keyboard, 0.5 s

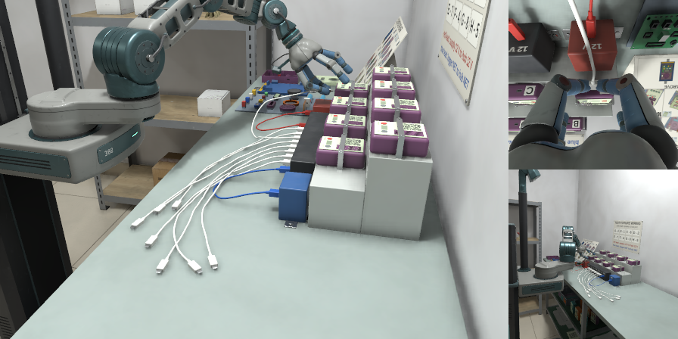R 218 350 1286, 63 76 -17, 71 -47 53, 82, tips 0 -17 157, 18 0 157, 0 83 157, -87 0 157. Base. Camera 1276, 0 44 90, 100 1 0

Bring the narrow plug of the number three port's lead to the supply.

> d5 s1 x16
